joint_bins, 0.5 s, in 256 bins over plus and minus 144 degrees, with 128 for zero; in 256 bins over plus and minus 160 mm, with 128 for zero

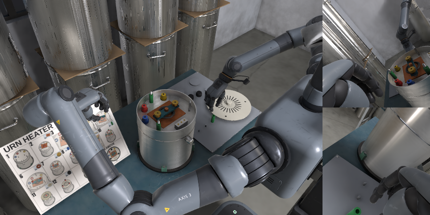R joints 73 83 -95 122 115 -32 -52, 452 -180 92, 0 0 -100, 11 99 0, 15, tips 16 24 124, 25 68 125, 6 44 75, -13 40 67. L joints 26 63 17 92 115 -99 -47, 523 367 373, 10 -33 -94, -26 90 -35, 20, tips 17 -29 123, 25 -65 125, 6 -65 124, -14 -66 121. Torso joints 622. Base. Camera -51 624 991, 52 -48 -70, -67 -74 0

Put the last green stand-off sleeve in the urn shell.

129 126 124 128 126 131 129 40 128 128 128 128 128 128 128 128 128 128 128 128 128 128 128 128 128 128 128 53 128 128 128 128 128 128 128 128 128 128 128 128 127 128 128 128
